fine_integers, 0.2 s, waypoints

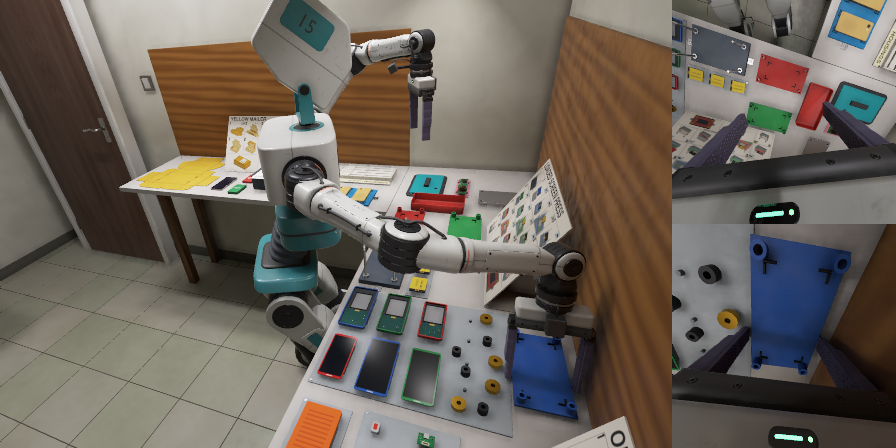R 494 -590 820, -10 -24 -97, 91 -40 0, 115. L 429 102 1156, 0 0 -100, 0 100 0, 128. Base. Camera 88 -1057 1516, 3 87 -50, 99 -9 -9
49405,-58973,82049,24953,16242,-3275,11465,42856,10168,115573,-7,31408,-16,12800,0,0,0

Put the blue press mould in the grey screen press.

49374,-58951,82108,24955,16244,-3271,9516,42879,10246,115565,-7,31407,-16,12800,90,25,0
